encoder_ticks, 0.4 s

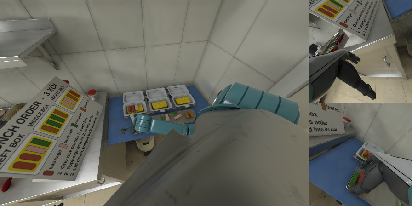R joints -1 24 -29 122 -11 -80 75, 390 -194 56, 14 21 -97, 83 -55 0, 45, tips 15 6 125, 15 87 126, 6 44 74. L joints -29 21 -8 135 -1 -65 23, 281 237 41, 0 0 -100, -100 0 0, 96, tips 15 12 123, 21 -106 124, 4 -106 125. Torso joints 425. Base. Head -48 49. Camera 86 -57 628, 44 -48 -76, -74 -67 0
2036,2324,1716,3438,1917,1132,2902,45,15,6,125,15,87,126,6,44,74,1718,2288,1952,3584,2041,1313,2308,96,15,12,123,21,-106,124,4,-106,125,425,0,0,2048,1505,2610

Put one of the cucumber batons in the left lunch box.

2028,2316,1709,3397,1900,1175,2915,44,15,6,125,15,88,126,6,44,74,1718,2288,1952,3584,2041,1313,2308,96,15,12,123,21,-106,124,4,-106,125,425,0,0,2048,1505,2610
